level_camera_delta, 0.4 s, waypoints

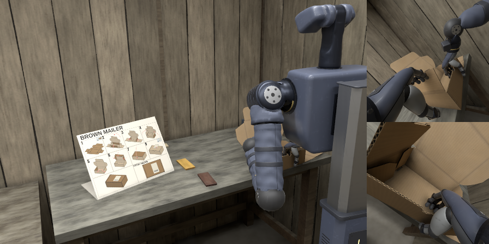R 522 704 1500, 1 100 -1, -48 2 88, 44, tips 15 16 124, 21 74 125, 4 74 125, -13 70 122, -28 71 109. L 365 604 1405, 26 83 50, -37 56 -74, 82, tips 15 2 124, 21 -95 126, 4 -96 125, -13 -97 122, -28 -96 106. Base. Camera 1522, -1 30 96, 100 4 0

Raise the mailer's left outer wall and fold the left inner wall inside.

R503511497497500498501t500500500i500499500m500500500r500500500l500501500 L521518534484527510480t501489500i500506500m500505500r500504500l500502501 B500500500
